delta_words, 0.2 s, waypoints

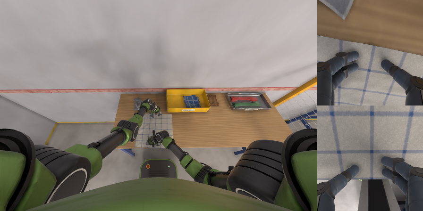R -41 961 202, 2 100 1, 100 -2 6, 38, tips 0 -28 145, 12 27 147, -12 28 147. L -29 961 479, -2 100 0, 100 2 6, 38, tips 0 28 145, 12 -28 146, -12 -28 146. Base. Head 0 58. Camera 978, 0 85 53, 100 0 0

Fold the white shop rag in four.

R right 1 down 4 tipright 1 close 17t500511497i500491498m500491498 L left 1 down 4 tipleft 1 close 18t500488497i500510498m500510498 B500500500
